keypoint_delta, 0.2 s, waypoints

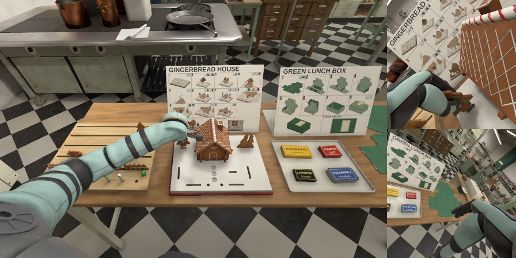R 500 210 134, -1 100 -1, 73 1 68, 81, tips 13 -10 103, 18 89 104, 3 90 105. L -48 554 492, 0 100 5, -1 5 -100, 1, tips 12 -31 104, 18 -45 105, 3 -45 106. Base. Camera 1487, -1 71 70, 100 1 0

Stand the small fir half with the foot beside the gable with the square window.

R499500501501499498500500499t500500500 L501505502497500502498501493t500490497i499505498m500504498 B500500500
